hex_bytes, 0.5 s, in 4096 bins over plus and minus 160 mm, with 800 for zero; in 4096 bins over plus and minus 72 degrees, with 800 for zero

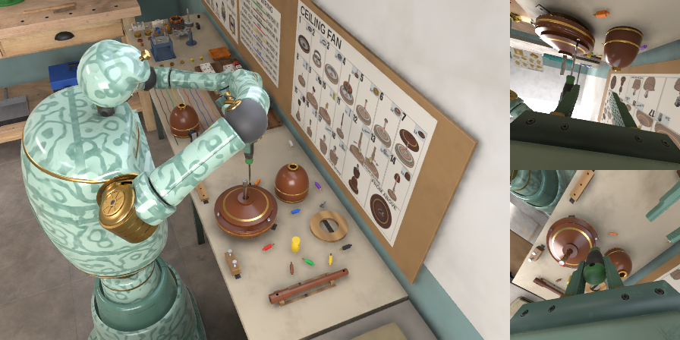R -24 868 1005, 2 100 -3, 24 2 97, 31. L -18 919 1149, 43 30 -85, 89 0 45, 55. Base. Camera 1103, 0 70 72, 100 1 0

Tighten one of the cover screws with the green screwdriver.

80080C7F77FE8004CBCDF800800800800800800801800800800
